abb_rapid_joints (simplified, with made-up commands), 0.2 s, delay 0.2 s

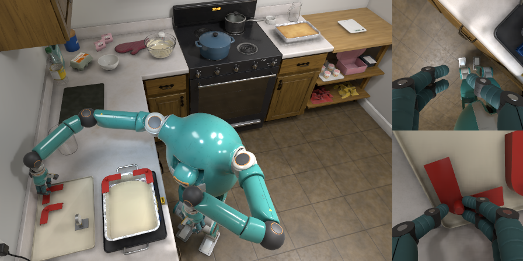R joints 79 86 -73 64 98 -78 -35, 509 -587 945, 9 -7 -99, 86 52 4, 19, tips 0 -21 146, 12 14 146, -12 14 147. L joints 94 65 -53 129 -74 101 -9, 338 149 1056, 3 0 -100, -11 -99 0, 24, tips 0 21 146, 12 -20 146, -12 -20 147. Torso joints 467. Base. Camera 744 404 2187, -57 -34 -75, -51 86 0
T_ROB_R: MoveAbsJ [78.7,85.9,-73.2,64.0,98.0,-77.8,-34.6], v10, fine, tool0;
T_ROB_R: g_MoveTo 18.6;
T_ROB_R: Set_thumb [0.0,-21.4,145.8];
T_ROB_R: Set_index [11.5,14.5,146.4];
T_ROB_R: Set_middle [-11.5,14.1,146.8];
T_ROB_L: MoveAbsJ [94.1,64.7,-52.6,128.8,-73.8,100.7,-9.1], v10, fine, tool0;
T_ROB_L: g_MoveTo 24.4;
T_ROB_L: Set_thumb [0.0,21.4,145.7];
T_ROB_L: Set_index [11.5,-20.2,146.2];
T_ROB_L: Set_middle [-11.5,-20.1,146.6];
Set_torso [466.8];
Set_base [0.0,0.0,0.0];

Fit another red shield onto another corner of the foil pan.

T_ROB_R: MoveAbsJ [78.7,85.7,-73.3,63.8,97.9,-77.7,-34.5], v10, fine, tool0;
T_ROB_R: g_MoveTo 0.9;
T_ROB_R: Set_thumb [0.0,-20.8,145.4];
T_ROB_R: Set_index [11.5,7.2,146.6];
T_ROB_R: Set_middle [-11.5,5.5,146.8];
T_ROB_L: MoveAbsJ [94.2,64.6,-52.6,128.8,-73.8,100.8,-9.1], v10, fine, tool0;
T_ROB_L: g_MoveTo 24.3;
T_ROB_L: Set_thumb [0.0,22.0,145.7];
T_ROB_L: Set_index [11.5,-20.8,146.2];
T_ROB_L: Set_middle [-11.5,-20.2,146.4];
Set_base [-0.1,0.0,0.0];
